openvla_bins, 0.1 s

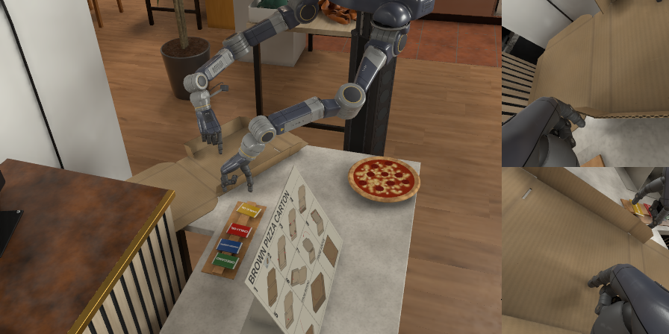R -138 -96 1910, 0 68 73, 43 66 -61, 69, tips 15 -10 123, 15 103 124, 6 44 74, -10 40 66, -21 39 59. L -45 70 1655, 12 91 39, 96 0 -28, 49, tips 15 -3 125, 15 -90 126, 6 -44 74, -10 -41 66, -21 -39 60. Base. Camera 1121, -5 -78 -62

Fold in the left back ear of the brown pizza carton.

128 128 128 128 128 128 174 128 128 128 128 128 128 128 128 128 128 128 128 128 128 128 124 121 134 128 128 128 132 128 128 128 128 128 128 128 128 128 128 128 128 128 128 128 128 128 128
